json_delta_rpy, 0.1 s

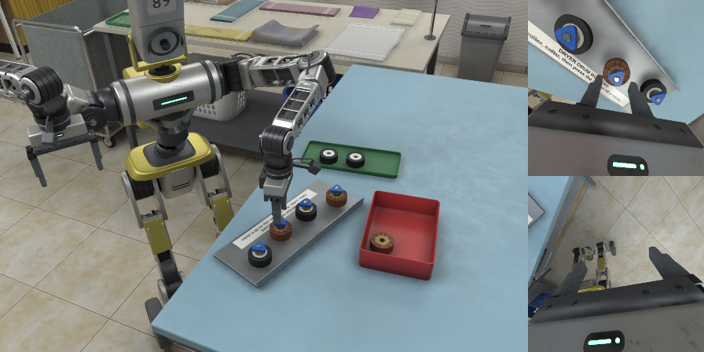R 345 -312 281, 0 0 -100, 0 -100 0, 110. L 496 121 94, 0 0 -100, 75 -66 0, 46. Base. Camera 1339 -310 891, -73 34 -59, 45 89 -5

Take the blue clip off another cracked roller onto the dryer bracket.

{"left": {"position": {"x": 0.0, "y": 1.2, "z": -7.9}, "rotation": {"roll": 0.1, "pitch": -0.1, "yaw": 0.5}}}
